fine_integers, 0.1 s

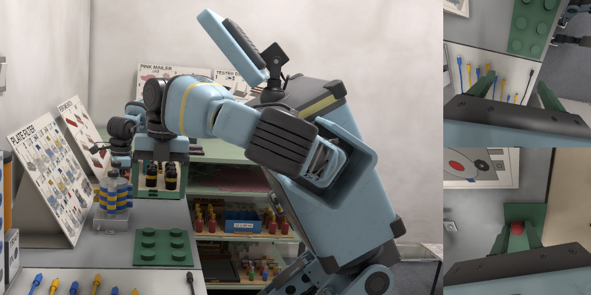R 556 -247 19, 0 0 -100, 22 -97 0, 33. L 440 273 186, 0 0 -100, -100 1 0, 88. Base. Camera 467 1206 484, -16 -97 -20, -99 14 9
55569,-24677,1931,-31176,-3514,54,3330,44049,27301,18605,-22124,22265,23,8848,0,0,0

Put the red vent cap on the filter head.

55571,-24669,1917,-31243,-3522,-26,1630,44049,27292,18564,-22124,22266,26,8848,-2,14,0
